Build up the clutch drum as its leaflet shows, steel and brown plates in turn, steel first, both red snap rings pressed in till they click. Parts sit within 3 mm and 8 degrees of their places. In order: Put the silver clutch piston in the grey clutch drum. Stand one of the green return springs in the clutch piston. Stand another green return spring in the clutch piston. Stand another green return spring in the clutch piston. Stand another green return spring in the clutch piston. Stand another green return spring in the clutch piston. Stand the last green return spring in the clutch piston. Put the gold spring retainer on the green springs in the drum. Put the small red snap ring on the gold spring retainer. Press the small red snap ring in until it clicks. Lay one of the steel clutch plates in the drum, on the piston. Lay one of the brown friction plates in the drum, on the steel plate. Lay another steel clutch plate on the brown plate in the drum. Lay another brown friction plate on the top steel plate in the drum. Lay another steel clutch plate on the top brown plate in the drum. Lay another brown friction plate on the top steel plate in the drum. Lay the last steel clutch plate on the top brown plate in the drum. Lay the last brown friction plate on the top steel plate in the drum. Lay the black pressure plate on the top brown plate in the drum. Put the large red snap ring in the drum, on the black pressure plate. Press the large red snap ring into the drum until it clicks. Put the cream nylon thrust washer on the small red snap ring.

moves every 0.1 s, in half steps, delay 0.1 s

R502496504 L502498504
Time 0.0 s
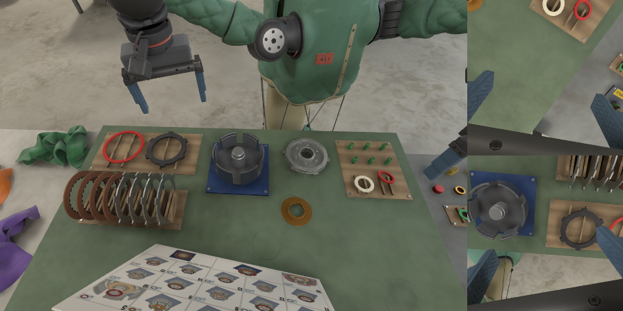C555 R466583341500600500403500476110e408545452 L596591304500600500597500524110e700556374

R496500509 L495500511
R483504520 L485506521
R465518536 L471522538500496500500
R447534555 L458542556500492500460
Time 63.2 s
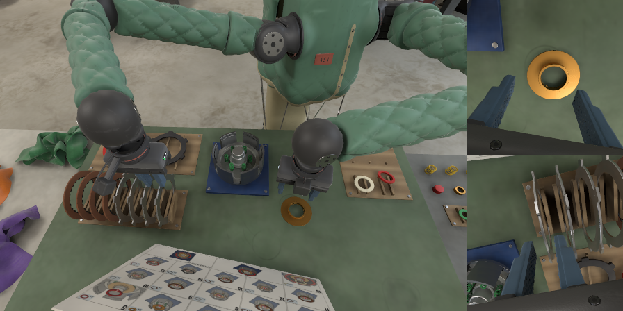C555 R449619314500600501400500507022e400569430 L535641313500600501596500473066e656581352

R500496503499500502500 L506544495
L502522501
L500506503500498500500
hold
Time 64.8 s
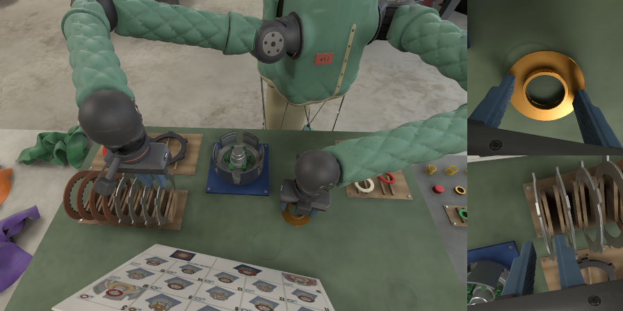C555 R449619313500600500400500507022e400569430 L537657310500600500597500475058e657590350

hold
hold
L500486503
L500468503
L498442506e483472503
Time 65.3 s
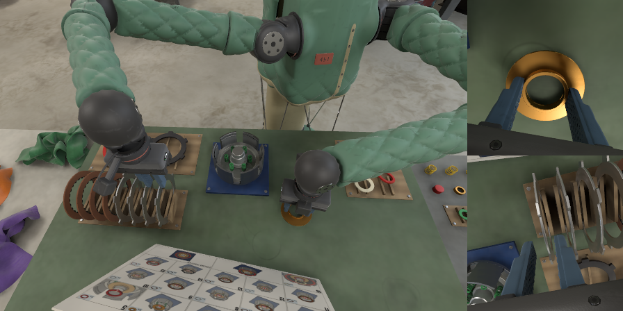C555 R449619313500600500400500507022e400569430 L537657310500600500597501475048e658590350

L492416511
L477404526
L459408542
L444424556
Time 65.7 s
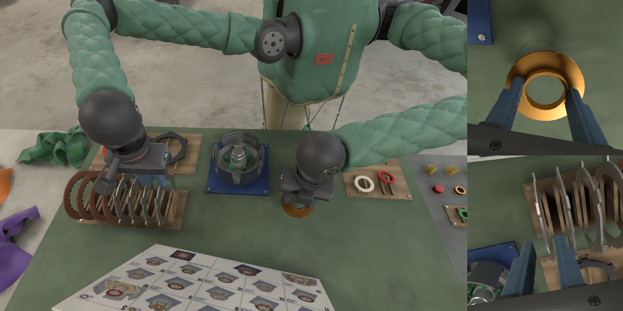C555 R449619313500600500400500507022e400569430 L535642312499600500597501475048e656581352

L434436563
L426446570
L428458572
L423468575500500500500
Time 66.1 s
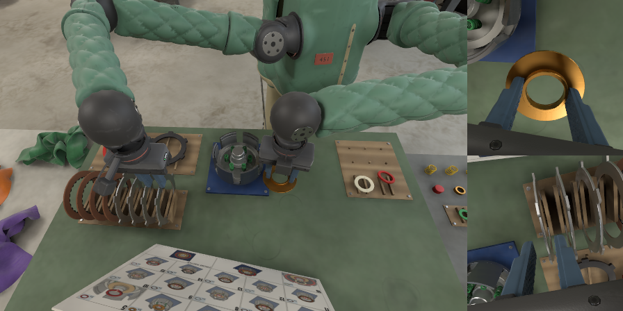C555 R449619313500600500400500507022e400569430 L522629324500600500597500475048e646574353

L422480577e418486509
L423492575
L428506572
L444520556
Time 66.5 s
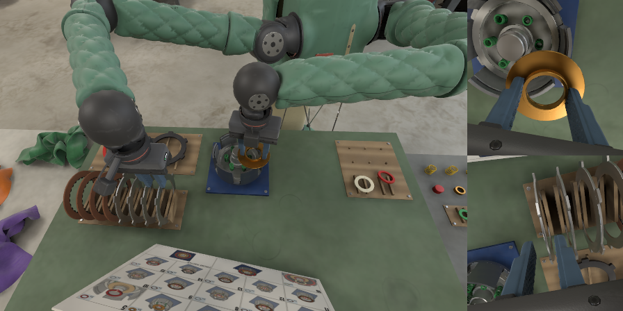C555 R449619313500600500400500507022e400570430 L506626339500600500597500475048e632569355

L465528536
L486524517
hold
hold
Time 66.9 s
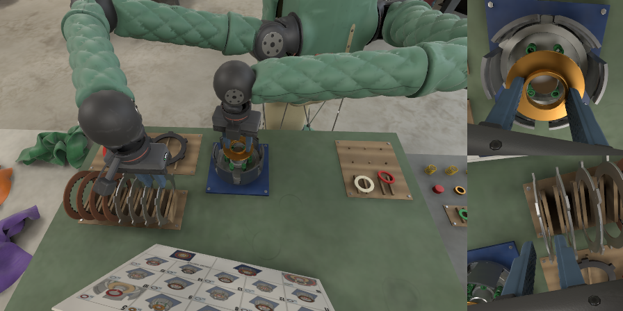C555 R449619313500600500400500507022e400570429 L497631347500600500597500475048e624571356

hold
hold
L500510503
L502522501
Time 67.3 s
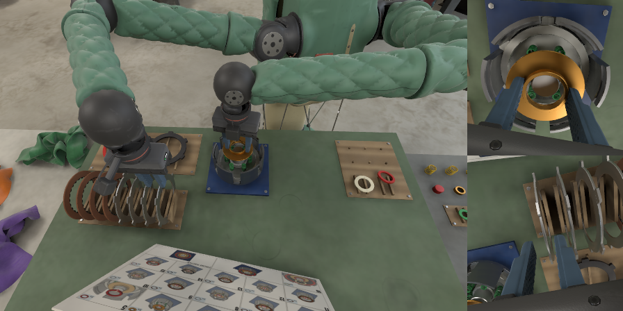C555 R449619313500600500400500507022e400570430 L497631347500600500597500475048e624572356

L503530502
L503528502
L502524504
L500514503
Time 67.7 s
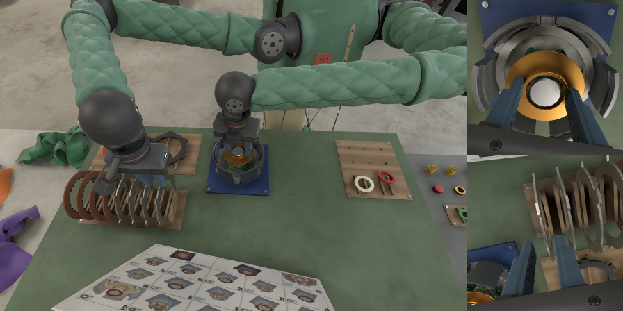C555 R449619313500600500400500507022e400570430 L497637347500600500597500475048e624575355

L500506503
L500500503500500500512
hold
hold
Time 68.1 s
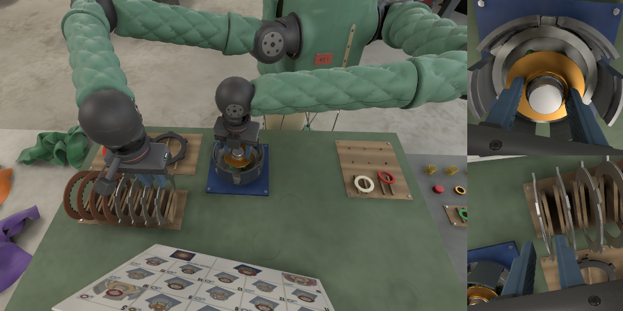C555 R449619313500600500400500507022e400570430 L497640347500600500597500475049e624576354

hold
L503494502
L503478502
L508458503
L532438500499502502500
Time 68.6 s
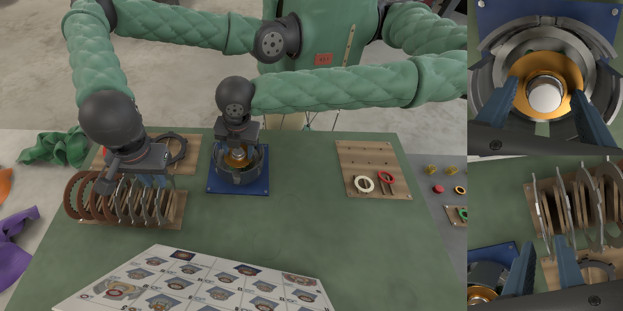C555 R449619313500600500400500507022e400570430 L497638347500600500597500475060e624575355

L563430498499504502503
L592446494496508502500e582478498
L608466492495512504500e599488498
L615484490495514504500e609502498
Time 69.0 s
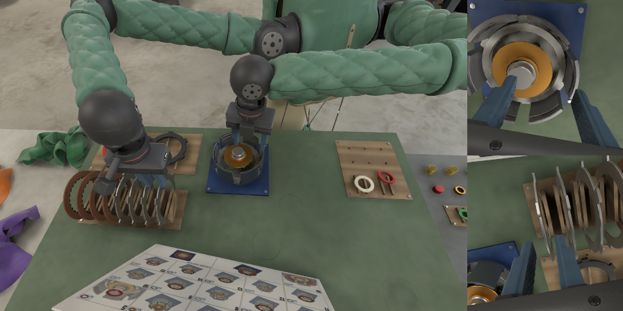C555 R449619313500600500400500507022e400569429 L508627347499600499596501473063e636569355

L616496491494514505500e612514500
L613504491494514505500e613522503
L612508493494516505500e614524509
L612512493495516504500
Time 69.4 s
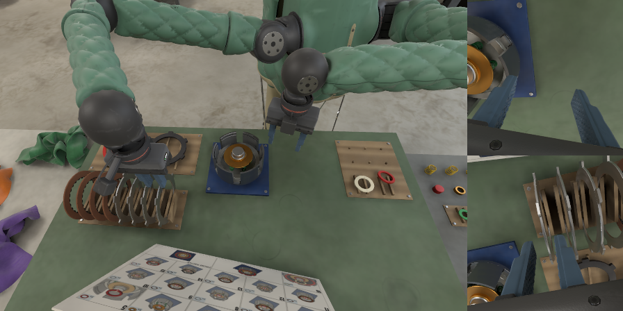C555 R449619313500600500400500507022e400570430 L531626344494600494593503463063e661570356

L616514491493516503500
L613520491493514503500
L611522492492514504500
L613524491492516504500e612536535
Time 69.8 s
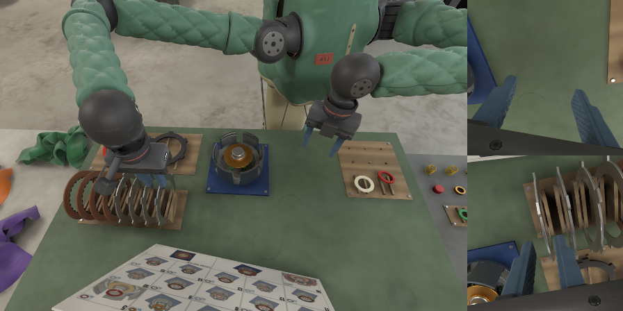C555 R449619313500600500400500507022e399570430 L554629342490599491588504453063e685575360

L611526492492516504500e605536539
L612528490492514504500e606540545
L612532490492514504500
L607534490492516501500
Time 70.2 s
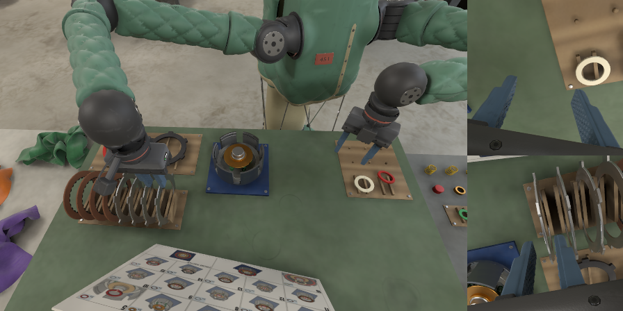C555 R449619313500600500400500507022e399570430 L577635340486598486582504443063e710582369

L605540490492516501500
L600544489490514503500
L591546488490512503500e578546557
L567542491493510503500
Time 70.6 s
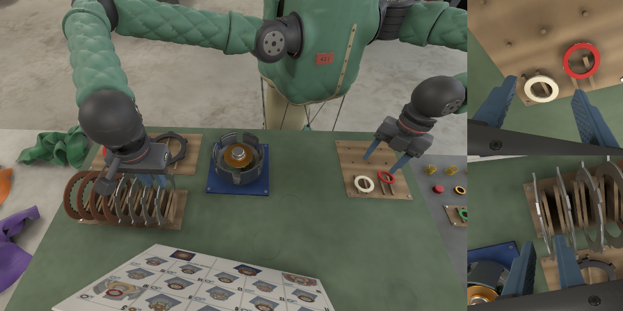C555 R449619313500600500400500507022e399570430 L598643337482597482575502434063e730592381

L539534493496508502500
L514518498
L504506501
hold
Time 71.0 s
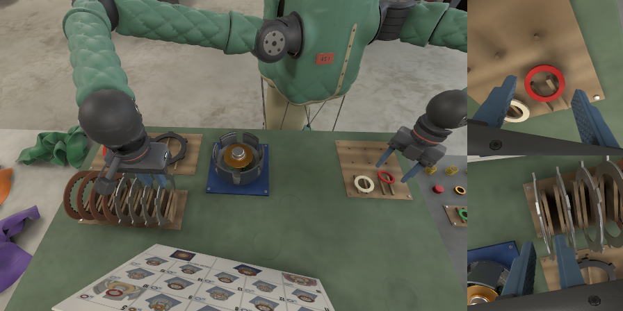C555 R449619313500600500400500507022e399570430 L608651335479596480571501430063e738598388

hold
hold
hold
L499496502497500498500
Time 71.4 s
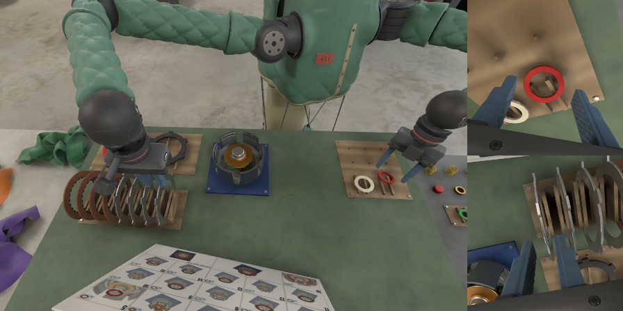C555 R449619313500600500400500507022e399570430 L608651335479596480571501430063e739598388

L496498502495498497500
L496506499
L497518498
L497520498
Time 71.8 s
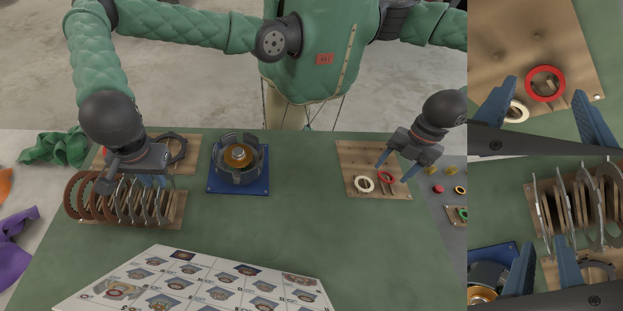C555 R449619313500600500400500507022e399570430 L607652335481596478572498431063e738597387

L497514498
L498506499
hold
hold
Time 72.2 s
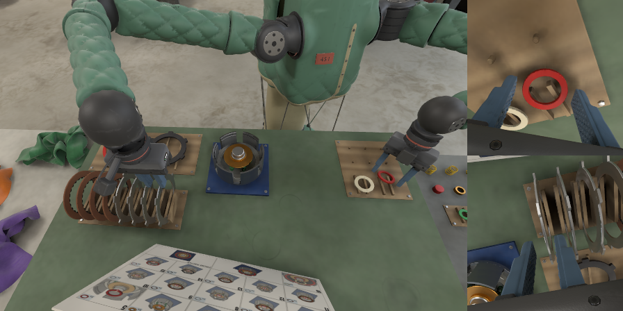C555 R449619313500600500400500507022e399570430 L607655334481596478572498431063e737599386

L502498504500500500475
hold
hold
hold
hold
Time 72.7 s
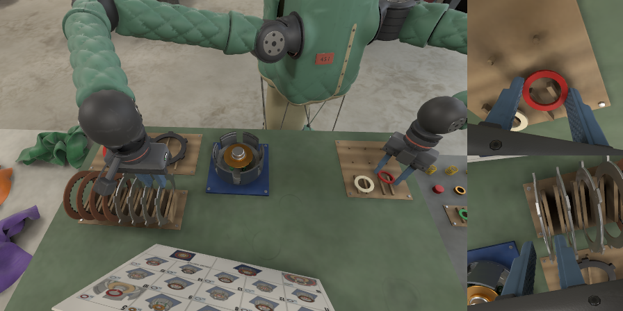C555 R449619313500600500400500507022e399570430 L607655334481596478572498431047e737599386

hold
L502488504
L501470508
L484452513
L454442517501500498500e455460466
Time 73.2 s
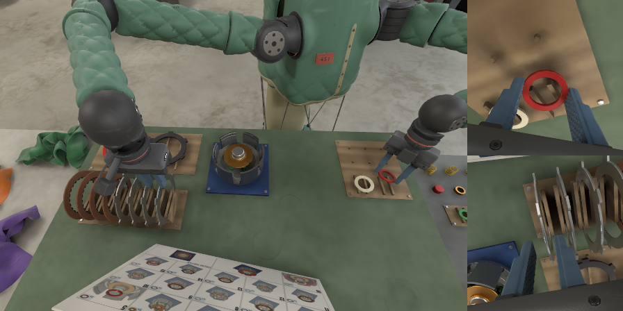C555 R449619313500600500400500507022e399570430 L607653335481596478572499431047e737598386

L423444519502500497500
L404450518505500496500
L398458517505502496500
L398462514505502496500
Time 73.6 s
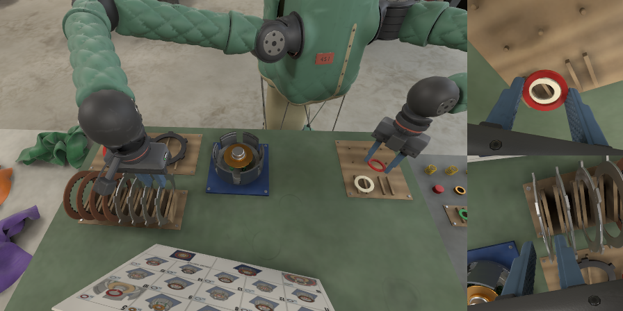C555 R449619313500600500400500507022e399570430 L593643338483596480572498431047e725590378

L396468515505500496500e389468439
L398472514506500495500e385468444
L396472513506500495500e385472449
L395474514506500495500
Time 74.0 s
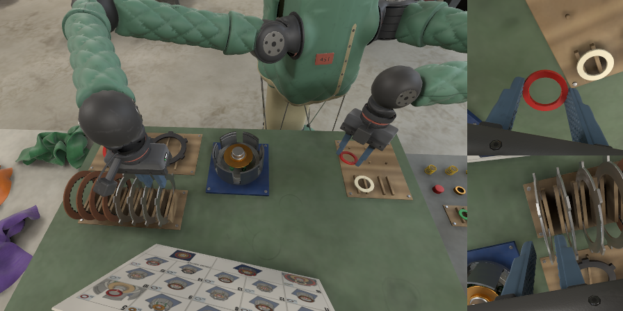C555 R449619313499600500400499507022e400570430 L572636340486598484572499430047e704582366

L393478513506500495500
L396478513505500496500
L393480513505500496500
L393482513505500496500
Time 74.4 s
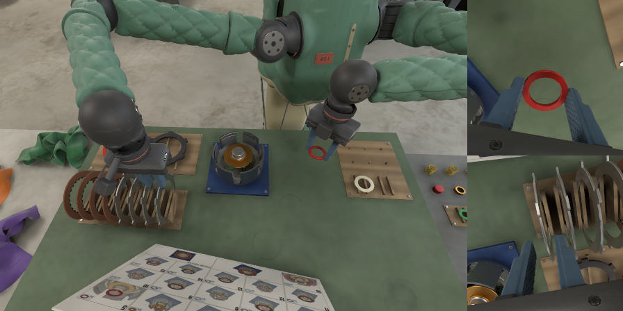C555 R449619313500600500400499507022e399569430 L549632343491599489572499430047e681577358

L393484513506500495500e374490481
L393486513506500495500e375490486
L394488512506500495500
L393490510505500496500
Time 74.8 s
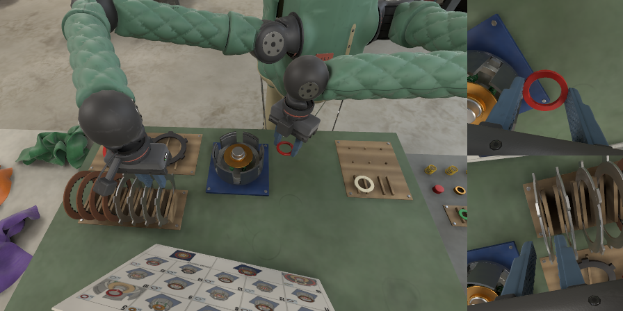C555 R449619313500600500400500507022e400570430 L527630345495600494572499430047e657574354

L396496513505500496500
L396502513505500496500
L417510510505500496500
L444516507
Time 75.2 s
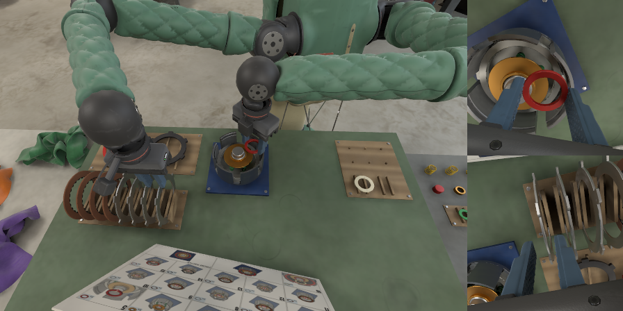C555 R449619313500600500400499507022e400569430 L505629347499600498572500430047e633574354

L473514503501500498500
L490506503
hold
hold
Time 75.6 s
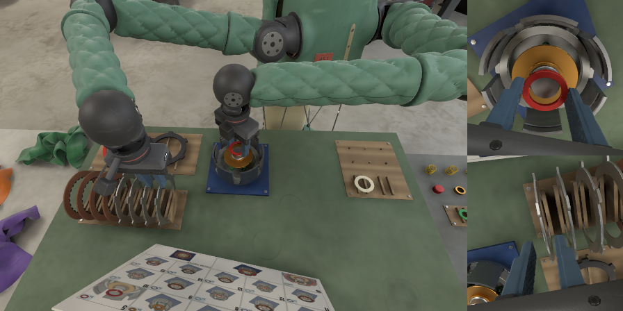C555 R449619313499600500400499507022e400569429 L497632347501600500572500430047e624576354

L503510502
L502524501
L502526501
L500518503
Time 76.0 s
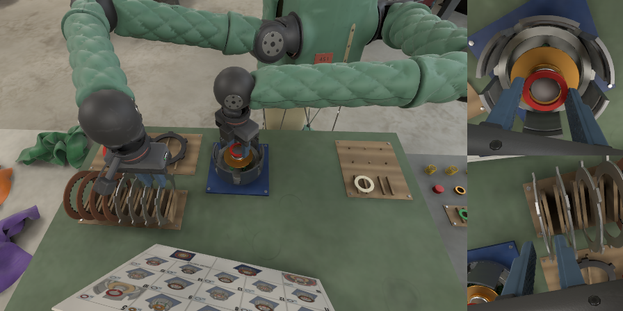C555 R449619314500600500400500507022e400569430 L497635347500600500572500430047e624578354

L502508504
L502500504499500502510
L503496502499500502508
hold
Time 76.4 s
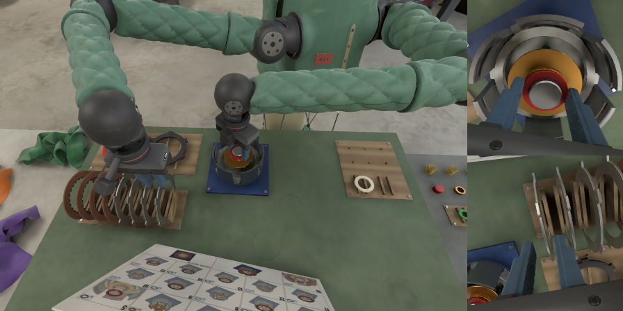C555 R449619313500600500400500507022e400569430 L497638347500600500572500430048e624579353

hold
L500496503
L500490503
L500484503
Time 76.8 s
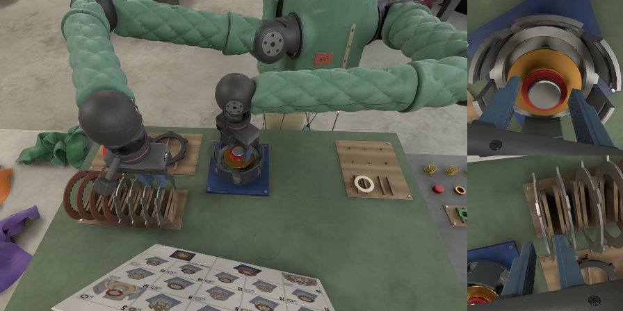C555 R449619313500600500400500507022e400569430 L497638347500600500572500430055e624579353

L502484504
hold
hold
L502498501500500500484
hold
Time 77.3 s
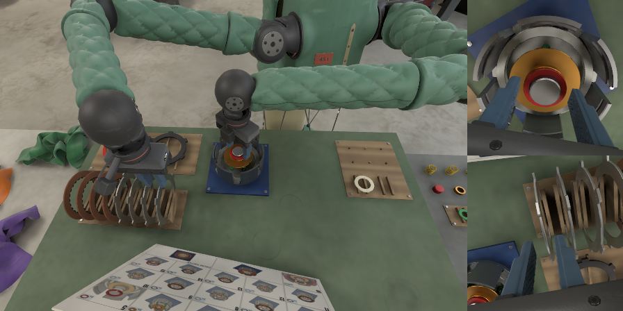C555 R449619313500600500400500507022e400569430 L497636347500600500572500430055e624578354

hold
hold
hold
L500504503
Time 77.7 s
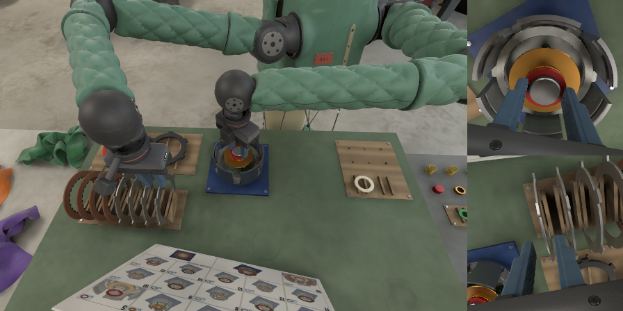C555 R449619313500600500400500507022e400569430 L497636347500600500572500430039e624578354

L500510503
L500514503
L502520501
L502526501
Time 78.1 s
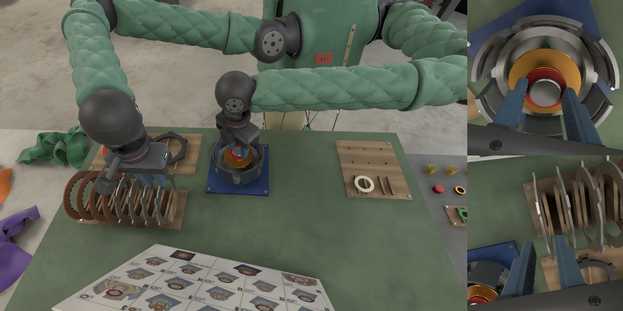C555 R449618314500600500400500507022e400569430 L497637347500600500572500430039e624579354

L500530503
hold
L500532503
hold
hold
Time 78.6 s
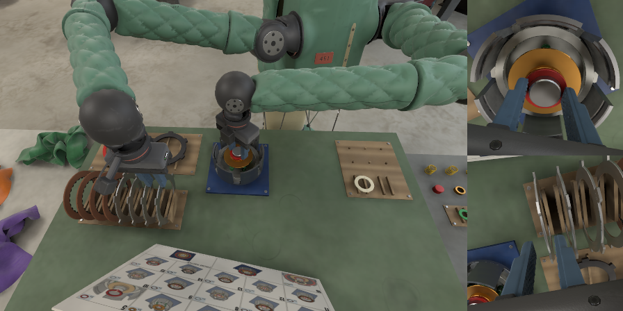C555 R450619314500600500400500507022e400570429 L497637347500600499572500430039e624579353

R499508502
R500522500
R500530500
R499532502
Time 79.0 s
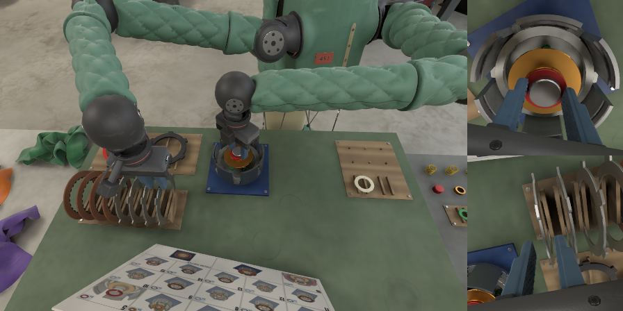C555 R449622313500600500400500507022e399571429 L497637347500600499572500430039e623579353

R500524503
R500516503
R502506501
hold
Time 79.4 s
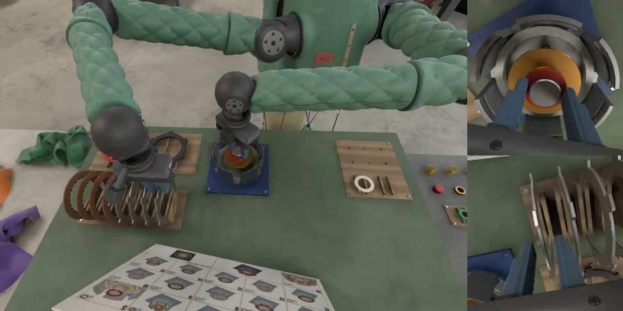C555 R449627313500600500400500507022e399572429 L497637347500600500572500430039e623579353

hold
R500496503500500500478
hold
hold
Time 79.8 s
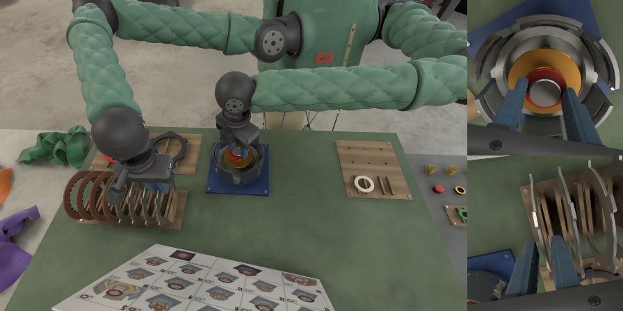C555 R449627313500600500400500507006e399573429 L497637347500600500572500430039e623579353

hold
R500494503 L502528504
R500486503 L502512504e493506500
R500472503 L500490503
R502454504 L498458499500494503500
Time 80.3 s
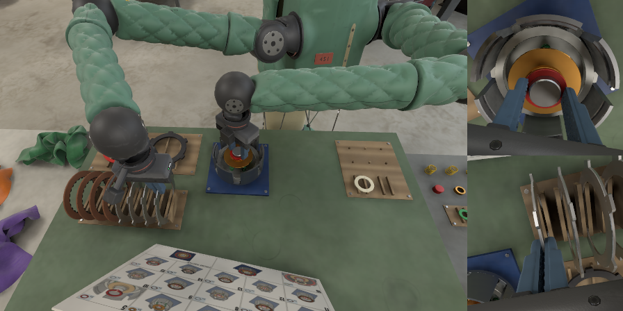C555 R449627313500600500400500507002e399573429 L497637347500600500572500430039e624579354

R502436504 L497428498501484506500
R503422507e507480490 L495428497502474511500
R503418507498500499500e508482489 L493452495502468514500
R504428505498500489500e501500496 L491468491502464514500
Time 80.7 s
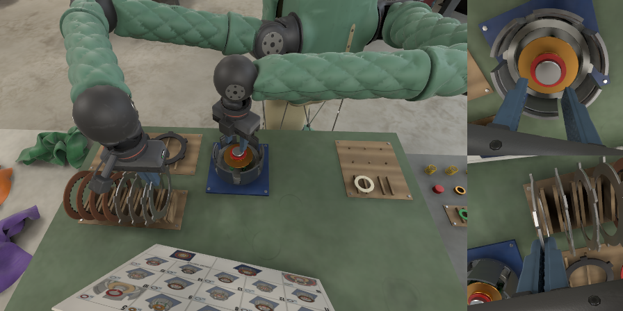C555 R449614313500600500400500507003e400569429 L496625346495600501580504440039e625574355

R505446506498500479500 L490476490505464513531
R503460510498500474500 L487476491505464513500
R504468515499500473500 L487478491505464513500
R509470519498500472500 L489476492507464515500
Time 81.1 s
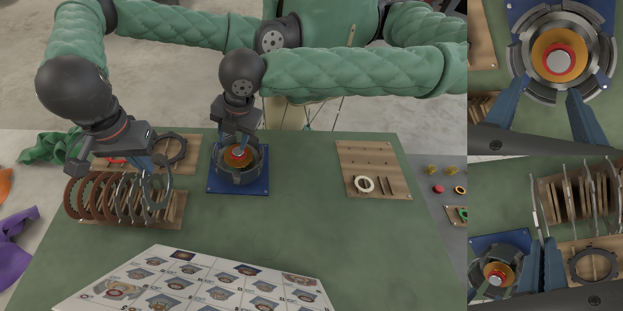C555 R450604314514599499401514507002e399571432 L493621344486599501592514462060e627573355

R512472521498500472500 L491476491509464516500
R512476521498500474500 L491478491510464514500
R511480522499500473500 L490478490508464513500
R513482524498502472500 L488478489511464512500
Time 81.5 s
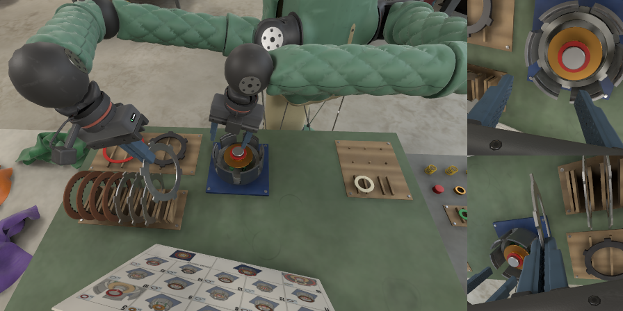C555 R452599318533594498406533507002e396576436 L491616341475597502596525488070e630573354

R513482526498500472500 L488478489511466512500
R515484528497500473500 L486480488512466514500
R516488526497500473500 L487480491512466514500e496506499
R517488524498500472500 L487480491514464515500
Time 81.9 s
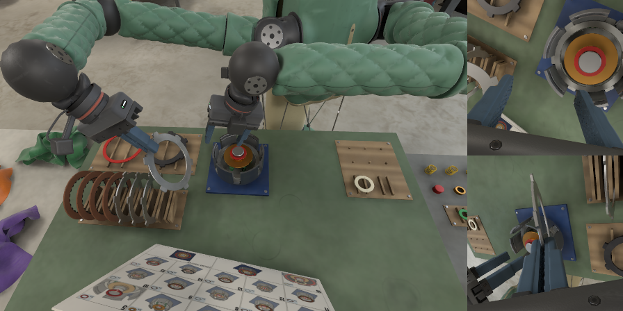C555 R454597323551586496414551506002e395577443 L488613339466594503593533514070e632573354

R517490524499500473500 L487480491515466513500
R520492521498500474500 L486480488515468513500
R517494517498500479500 L486480488515468513500
R514496512499500484500 L485480490517468514500
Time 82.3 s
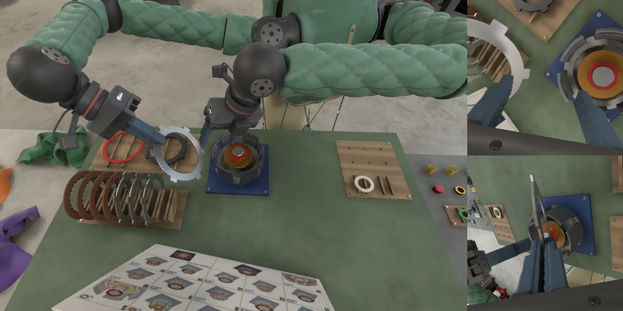C555 R458596327566575495425566506002e395579450 L485609336457590504584538539070e633573354

R511496508500500490500 L485482490518468513500
L486482488518468513500
L486482488520468514500
L486482488521470512500
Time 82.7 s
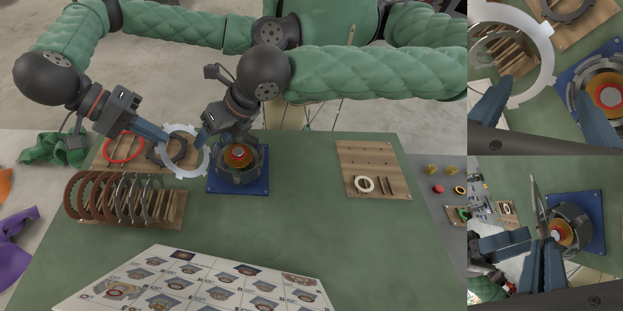C555 R459596328570571495429570505002e394579452 L481606333448586504568538562070e634574354

L484484489521470512500
L481482489521470512500
L482484490522470513500
L484484489522470513500
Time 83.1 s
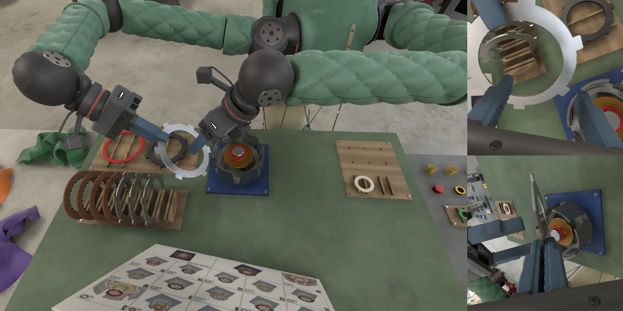C555 R459596328570571495429570505002e394579452 L478603330440580505550532580070e634576353

L484486489524472512500
L482488490524474512500
R502496501500500497500 L481492492524476512500
L486496495518480510500
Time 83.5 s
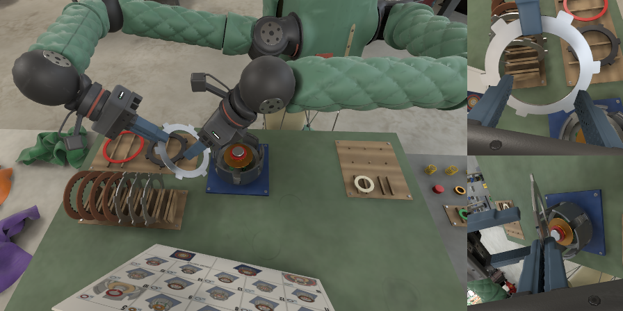C555 R459596328570571495429570505002e394579452 L474601328433574506531521593070e633577353

L490498500513486506500
L496498502
hold
hold
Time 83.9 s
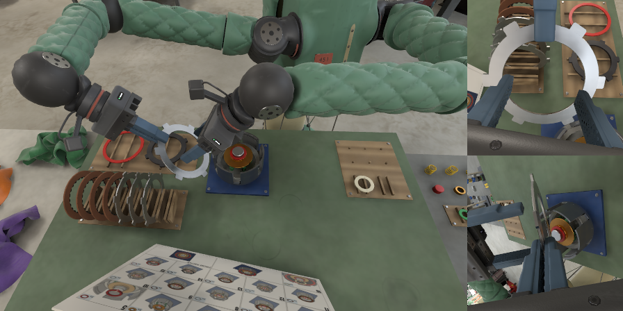C555 R459596327571570495430571505002e394580452 L472601327430571506522514596070e633579352

R502496504500500500500
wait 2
L489506505
L478514504
L476518503
